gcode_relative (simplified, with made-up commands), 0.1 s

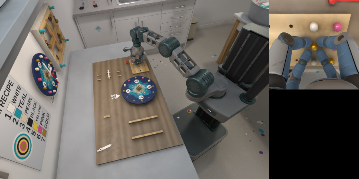R 334 -534 42, 0 0 -100, -89 -46 0, 21, tips 0 -20 157, 21 0 157, 0 20 157, -20 0 157. Base. Camera 786 300 839, -27 -57 -77, -87 50 -6

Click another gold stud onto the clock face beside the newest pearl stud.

G91 G1 X0.0 Y0.0 Z0.0 A0.0 B0.0 C0.0 S15.1
M100 (thumb) 0.0 1.6 0.1
M100 (middle) 0.0 -1.2 0.0
M100 (ring) 1.2 0.0 0.0
